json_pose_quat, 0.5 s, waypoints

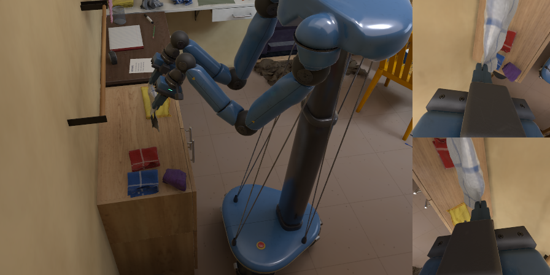R 554 -233 1135, 56 0 -83, 83 0 56, 2. L 553 -67 1137, 56 0 -83, -83 0 -56, 2. Base. Camera 568 1118 2124, -13 -70 -71, -98 17 1
{"right": {"position": [0.554, -0.233, 1.135], "rotation": [0.207, 0.675, 0.678, 0.206], "gripper": 0.002}, "left": {"position": [0.553, -0.067, 1.137], "rotation": [0.207, -0.677, 0.675, -0.207], "gripper": 0.002}, "base": [0.000, 0.000, 0.000]}

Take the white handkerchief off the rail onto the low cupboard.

{"right": {"position": [0.553, -0.233, 1.017], "gripper": 0.000}, "left": {"position": [0.553, -0.067, 1.018], "gripper": 0.000}}
